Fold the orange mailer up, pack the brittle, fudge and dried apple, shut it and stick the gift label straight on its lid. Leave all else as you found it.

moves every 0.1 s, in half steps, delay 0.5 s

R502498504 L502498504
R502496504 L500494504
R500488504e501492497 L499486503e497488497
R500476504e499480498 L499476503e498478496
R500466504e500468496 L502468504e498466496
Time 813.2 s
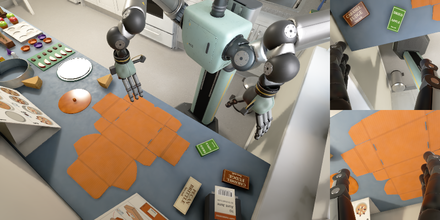C555 R463646386500600499560499420126t500425645i523574647m500574647r477574647e476567463 L576631338500600500440500580126t500576645i523426647m500426647r477426647e640558379

R502458504e502462495 L502458504e497460497
R501450502e505458496 L502450504e496456500
R501448502e505458496 L500448504e495454502
R500450504e505458496 L500450504e494454501
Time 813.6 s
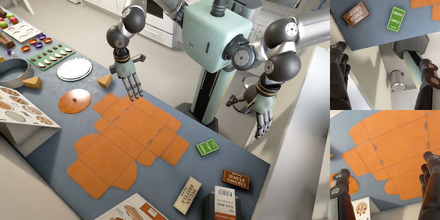C555 R463644387500600499560499420126t500425645i523574647m500574647r477574647e476565463 L576629338500600500440500580126t500576645i523426647m500426647r477426647e640556379

R500454504e503458497 L501454502e495456498
R499458503e503460497 L501456502e497458497
R501462502e500462496 L502460504e498460496
R502458504e500462496 L500458504e498458496
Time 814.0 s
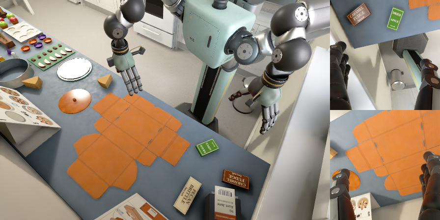C555 R463634386500600499560499420126t500425645i523574647m500574647r477574647e477555463 L576619338500600500440500580126t500576645i523426647m500426647r477426647e639546380

R502456504e501460497 L500456504e497458497
R500458504e501460497 L502456504e497458497
R500458504e500462496 L502456504e497458497
R500456504e500462496 L500458504e497458497
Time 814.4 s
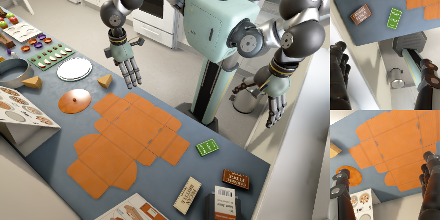C555 R463624386500600499560499420126t500425645i523574647m500574647r477574647e477546463 L576609338500600500440500580126t500576645i523426647m500426647r477426647e639537380

R501456502e503460497 L499456503e497458497
R502458504e503462497 L501458502e497460497
R502460504e501464497 L502460504e498460496
R500460504e500462496 L502460504e498460496
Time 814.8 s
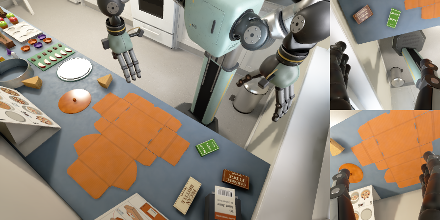C555 R463615387500600499560499420126t500425645i523574647m500574647r477574647e477537463 L576600338500600500440500580126t500576645i523426647m500426647r477426647e639528380

R500460504e500462496 L500458504e498460495
R500460504e500462496 L500458504e497460497
R502460504e500462496 L500460504e497460497
R502464504e498464496 L502464504e499462494
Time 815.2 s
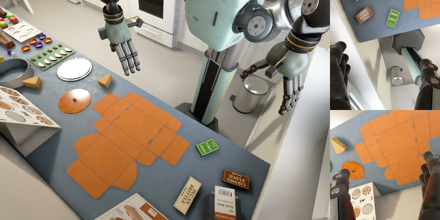C555 R463606386500600499560499420126t500425645i523574647m500574647r477574647e477528463 L576591338500600500440500580126t500576645i523426647m500426647r477426647e639519380

R502474504e496468495 L502472504e502468490
R502484504e497482497 L502484504e499480492
R500494504 L500494504
hold
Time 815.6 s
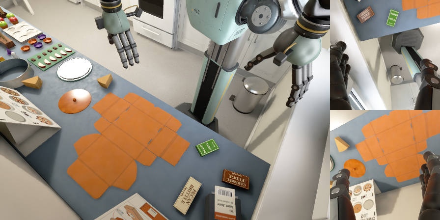C555 R463598386500600499560499420126t500425645i523574647m500574647r477574647e477519463 L576583338500600500440500580126t500576645i523426647m500426647r477426647e639510380

hold
hold
hold
B502498504
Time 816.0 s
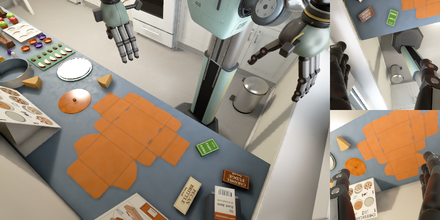C555 R463594386500600499560499420126t500425645i523574647m500574647r477574647e476515463 L576579338500600500440500580126t500576645i523426647m500426647r477426647e640506379

B508492516
B517483533
B526475548
B531471557
B534469561
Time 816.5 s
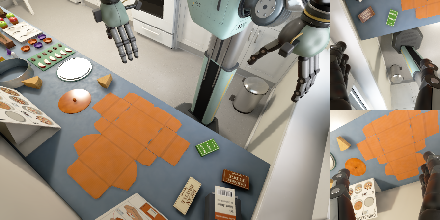C555 R463594386500600499560499420126t500425645i523574647m500574647r477574647e476515463 L576579338500600500440500580126t500576645i523426647m500426647r477426647e640506379

B533470559
B528475552
B519482538
B510491521
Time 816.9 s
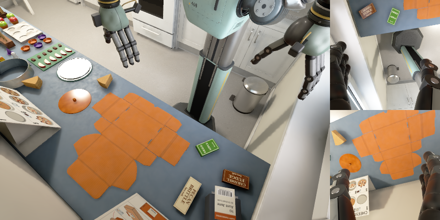C555 R462594376500600499569499427126t500425645i523574647m500574647r477574647e464515451 L580579340500600500431500572126t500576645i523426647m500426647r477426647e637506390

hold
hold
hold
hold
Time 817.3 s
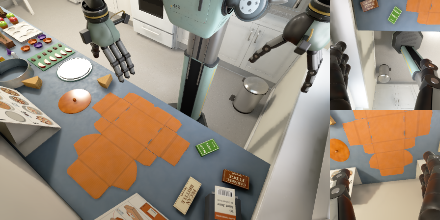C555 R460595359501600500580499440126t500425645i523574647m500574647r477574647e452515436 L582579344501600500420501560126t500576645i523426647m500426647r477426647e633506402

hold
hold
hold
hold
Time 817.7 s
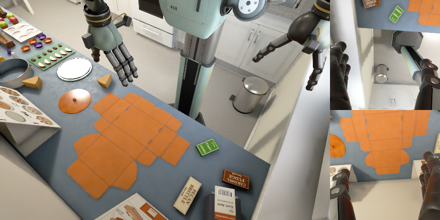C555 R462594358500600499581499442126t500425645i523574647m500574647r477574647e452515434 L585579345500600500419500558126t500576645i523426647m500426647r477426647e634506403

hold
R500498504 E490502
E465507
E433514
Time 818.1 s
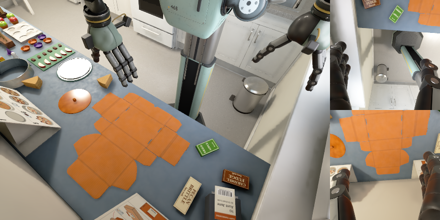C555 R461595357501600500581499441126t500425645i523574647m500574647r477574647e452515434 L584579344501600500419500558126t500576645i523426647m500426647r477426647e633506403

L496498503 E410519
E405520
E424516
hold
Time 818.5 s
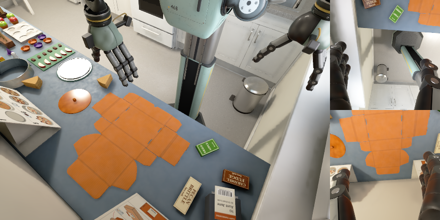C555 R462594357500600500581499441126t500425645i523574647m500574647r477574647e452515434 L585579345500600500419500558126t500576645i523426647m500426647r477426647e633506403

hold
hold
hold
hold
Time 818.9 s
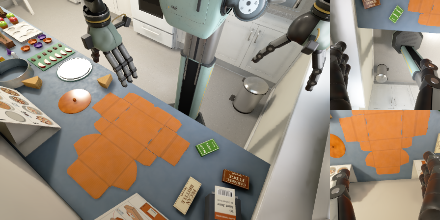C555 R461594357501600500581499441126t500425645i523574647m500574647r477574647e452515434 L584579345500600500419500558126t500576645i523426647m500426647r477426647e633506403

hold
hold
hold
L501500504500498500500
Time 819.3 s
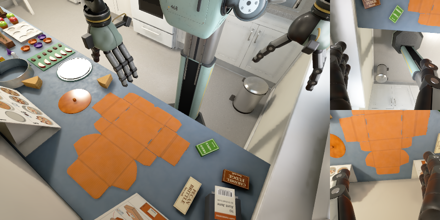C555 R461594357501600500581499441126t500425645i523574647m500574647r477574647e452515434 L584579345500600500419500558126t500576645i523426647m500426647r477426647e633506403

L500502503500494503500
L500504500499490506500
L502508499500486507500
L500512497502482510500
L499514496502478513500
L497518495503474515500
L494522495504470517500
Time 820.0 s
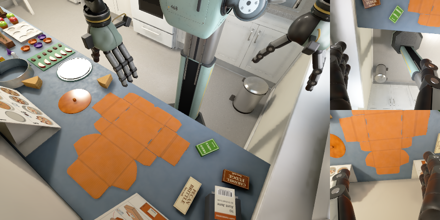C555 R461594357501600500581499441126t500425645i523574647m500574647r477574647e452515434 L584580344499600500417499556126t500576645i523426647m500426647r477426647e635507402

L489524495507468517500
L484528494508464519500
L478530493512462521500
L471532491513462522500
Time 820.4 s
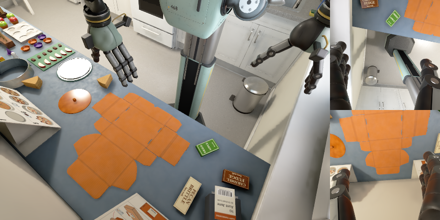C555 R461594357501600500581499441126t500425645i523574647m500574647r477574647e452515434 L584583343490600501410491543126t500576645i523426647m500426647r477426647e641514400

L463534492516460523500e528578460
L455534495521460522500e524586454
L443532496525460522500e514584451
L433532498528460522500e504586446
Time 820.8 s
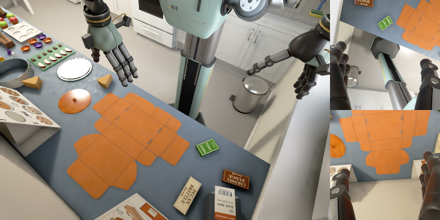C555 R461594357501600500581499441126t500425645i523574647m500574647r477574647e452515434 L581589341476597503405476518126t500576645i523426647m500426647r477426647e648526395

L422528501531462520500e495586440
L413524505534464517500e484584436
L405522511538466515500e472582432
L398520515540466511500e463576431
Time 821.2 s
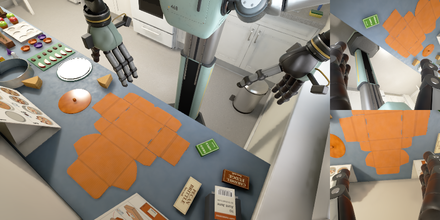C555 R462594357501600500581499441126t500425645i523574647m500574647r477574647e452515434 L572597339459591507410460485126t500576645i523426647m500426647r477426647e654543387

L396520519542466507500e453568433
L396524522544466500500e444562432
L401530523544466493500e436548437
L404538526544466486500e429536438
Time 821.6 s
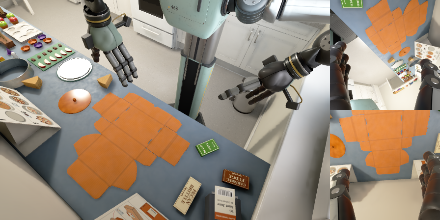C555 R461594357501600500581499441126t500425645i523574647m500574647r477574647e452515434 L554603339444581514425457450126t500576645i523426647m500426647r477426647e650562373

L410550529547464479500e425530443
L420556529542462473500e424520448
L430562530536462467500e422510452
L438566529533460464500e419504454
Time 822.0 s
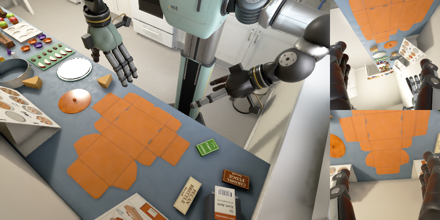C555 R461594357501600500581499441126t500425645i523574647m500574647r477574647e452515435 L532608342437573524442476422126t500576645i523426647m500426647r477426647e638575359

L445566529527460462500e418494460
L452564526520460462500e419488464
L462560522513460464500e422482469
L470560516508460463500e421476475
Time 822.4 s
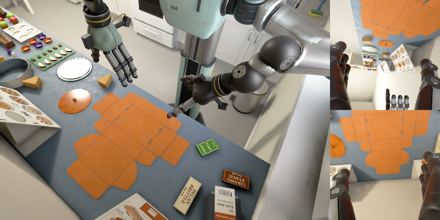C555 R461594357500600500581499441126t500425645i523574647m500574647r477574647e452515435 L513620348442575532466513407126t500576645i523426647m500426647r477426647e621579347

L480556509503460463500e425472480
L487552502499460467500e431468482
L494548495494460470500e437466491
L498540487490462473500e435462495
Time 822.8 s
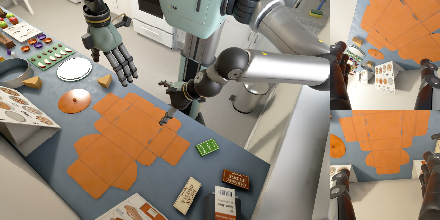C555 R461594357500600500581499441126t500425645i523574647m500574647r477574647e452515435 L502635353455584531502536407126t500576645i523426647m500426647r477426647e604577340

L503534483487466475500e441466495
L505528479485468479500e446470499
L508526477485470482500e454474501
L509516474485472486500e456470504
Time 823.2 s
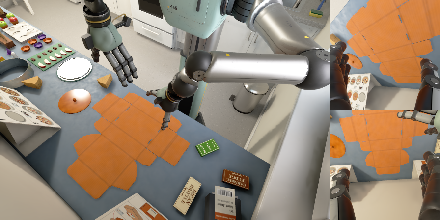C555 R461594357501600500581499441126t500425645i523574647m500574647r477574647e452515435 L498648353471593522539532414126t500576645i523426647m500426647r477426647e590570336

R501498504 L509512474485474489500e463474504
L510510476486478490500e465478505
L509506479487484492500e472480505
L506502484489488495500e481484504
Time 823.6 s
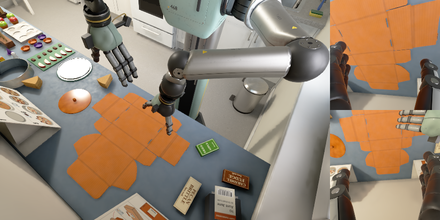C555 R461594357501600500581499441126t500425645i523574647m500574647r477574647e452515434 L499656348484598507564516425126t500576645i523426647m500426647r477426647e578563336

L505500489493490497500e485490503
L503498493496494498500
hold
hold
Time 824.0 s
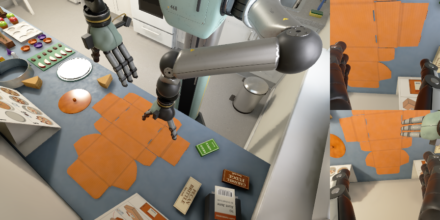C555 R461594357501600500581499441126t500425645i523574647m500574647r477574647e452515435 L501659342492600494578503437126t500576645i523426647m500426647r477426647e572558337

hold
hold
L499498506
L500498507
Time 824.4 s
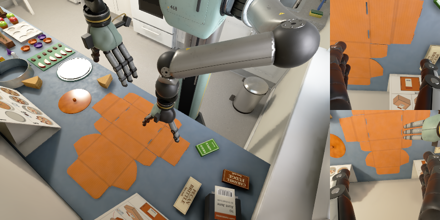C555 R461594357501600500581499441126t500425645i523574647m500574647r477574647e452515435 L502659339495599489582498442126t500576645i523426647m500426647r477426647e570556338

hold
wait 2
Ri500503499r500503499
Ri500511495r500511495
Ri500520489r500520489
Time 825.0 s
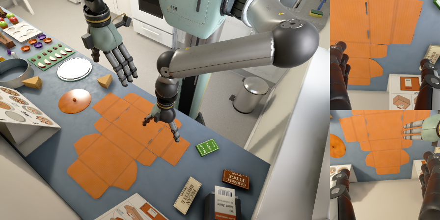C555 R461594357501600500581499441126t500425645i523574647m500574647r477574647e452515435 L502659339495599489581498442126t500576645i523426647m500426647r477426647e570556338

Ri500519489r500519489
Ri500516489r500516489
Ri500511491r500511491
Ri500507494r500507494
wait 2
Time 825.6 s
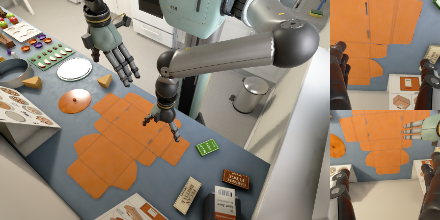C555 R461594357501600500581499441126t500425645i523591638m500574647r477591638e452515435 L502659339495599489582498442126t500576645i523426647m500426647r477426647e570556338

R503524525500508500500t500504500m500496500 Lt500496500i500504500m500504500r500504500
R506560554497522500500t500507500m500493500 Lt500495500i500505500m500505500r500505500
R509586575496530501500t500510500m500491500 Lt500495500i500505500m500505500r500505500
R509588579494530499500t500510500m500490500e420538529 L496496505t500497501i500501500m500501500r500501500
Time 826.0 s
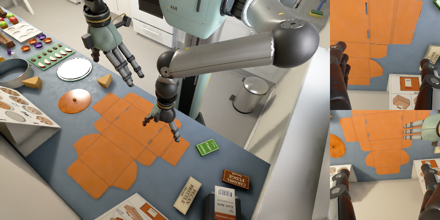C555 R461594357501600500581499441126t500424645i523602630m500574647r477602630e452515435 L502659339495599489582498442126t500576645i523426647m500426647r477426647e570556338

R513590577494530499500t500509500m500490500e433540523 Lt500485504i500507502m500507502r500507502
R516590572494532499500t500508499m500490499e443546516 Lt500499500i500501500m500501500r500501500
R518592571496532498500t500506499m500489499e450552509 Lt500493502i500505501m500505501r500505501
R517594569496530498500t500506500m500489500e456554504 Lt500505498i500498499m500498499r500498499
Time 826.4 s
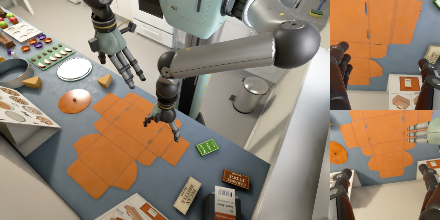C555 R463605366500600498572499431117t500431645i523602629m500566647r477602629e439519439 L502659339495599489582498442122t500571645i523431647m500431647r477431647e570556338

R516594564494530499500t500507500m500489498e464554498 L490506510t500497500i500501500m500501500r500501500
R519596565494532499500t500508500m500489494e473558492 L472518522t500504498i500497499m500497499r500497499
R519596562496532498500t500509500m500489489e478562486 L460526530t500504498
R519598558496530498500t500509499m500490487e482568481 L459530532
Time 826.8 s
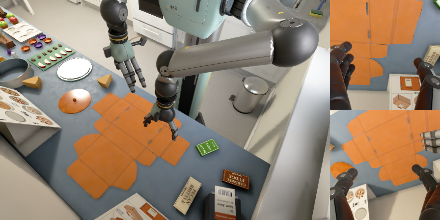C555 R466626382500600494554495416094t500441645i523602629m500553646r477602629e426528444 L502659339495599489582498442113t500565647i523435648m500435648r477435648e570556338

R521598551495530496500t500509495m500496493e489570478 L462532529
R525602546495530496500t500509492m500497495 L465534527
R528602539494530499500t500509489 L471538525498498501500
R530606532494530499500t500508489 L475544523
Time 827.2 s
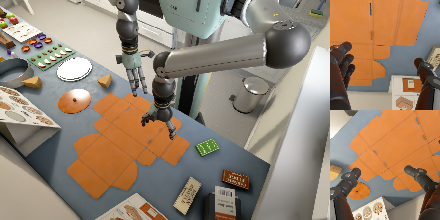C555 R470647395499600491532492406071t500449645i523602629m500538640r477602629e420541442 L497663343495599489582498442116t500567646i523433647m500433647r477433647e564558338

R534606517493530497500t500503494e507620478 L480548517
R538606502494530495500t500502496e508638494 L486552512
R530580498495522496500t500501497e507608503 L493540507
R514534500497510500500t500502501m500497499e505552504
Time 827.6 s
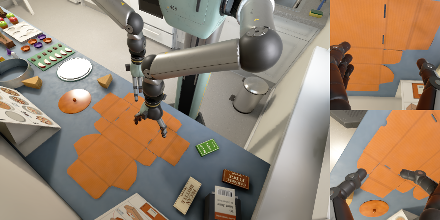C555 R475670404498599488510488401053t500461638i523602629m500532631r477602629e419558436 L489671348495599489582498443119t500569645i523433647m500433647r477433647e554564340

Rt500504502i500497503m500490497r500497503 L501500502
Rt500501500i500501500m500499500r500501500
Rm500503501
Rt500499498
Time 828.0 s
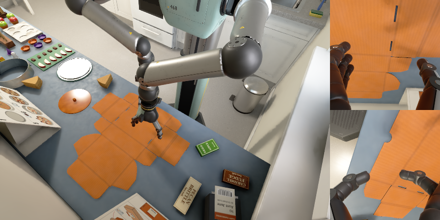C555 R482691406498599485488485402048t500466630i523602629m500531631r477602629e421583433 L485681351495599488582497443119t500569645i523433647m500433647r477433647e548571342

hold
R498498501 L502498499
hold
hold
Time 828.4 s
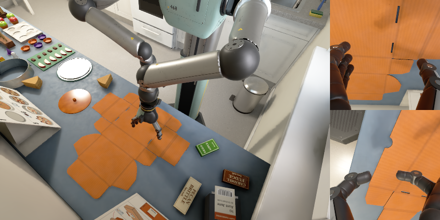C555 R482692406498599484488484402043t500468630i523602629m500528630r477602629e421585433 L485682351495599488582498443119t500569645i523433647m500433647r477433647e548571342

L501508502
R502512499 L503554498
R503526493 L505596494e484560509
R501530492500502500500r500502498e501536509 L505580497
